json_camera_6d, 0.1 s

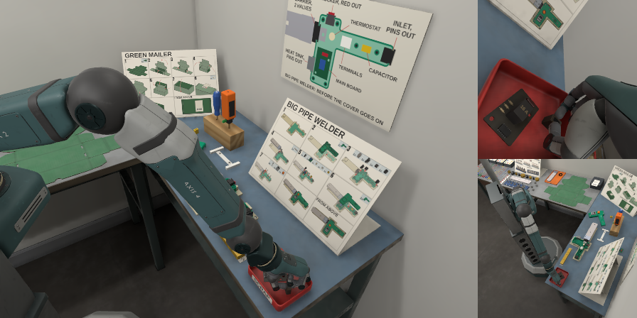R 121 318 745, 0 87 49, 99 -6 10, 2, tips 17 34 106, 18 58 108, 6 45 63. Base. Camera 1520, 1 -79 -61
{"arm": {"position": [0.121, 0.318, 0.745], "rotation": [-0.120, -0.483, 0.867, 0.993, -0.062, 0.103], "gripper": 0.002, "thumb": [0.017, 0.034, 0.106], "index": [0.018, 0.058, 0.108], "middle": [0.006, 0.045, 0.063]}, "base": [0.000, 0.000, 0.000]}

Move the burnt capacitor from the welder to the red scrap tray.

{"arm": {"position": [0.121, 0.318, 0.745], "rotation": [-0.119, -0.482, 0.868, 0.993, -0.061, 0.102], "gripper": 0.009, "thumb": [0.017, 0.028, 0.108], "index": [0.017, 0.063, 0.108], "middle": [0.006, 0.044, 0.063]}, "base": [0.000, 0.000, 0.000]}
